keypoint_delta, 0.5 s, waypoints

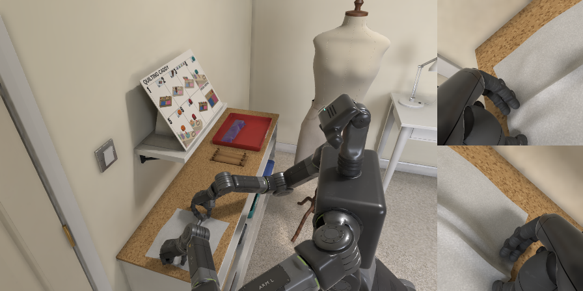R -102 946 898, 0 100 0, -95 0 33, 31, tips 15 18 125, 24 62 126, 7 64 126, -10 40 66, -21 39 59. L -188 946 672, 0 100 1, 94 0 -33, 33, tips 14 -18 125, 24 -66 125, 6 -67 125, -10 -40 66, -22 -39 59. Base. Camera 961, -2 55 84, 100 3 0

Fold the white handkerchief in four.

R500504500489501505511501498t500502500i500489500m500490500r500500500l499500500 L500504499480500507521500493t501498500i499510500m500510500r500501500l500500499 B500501501
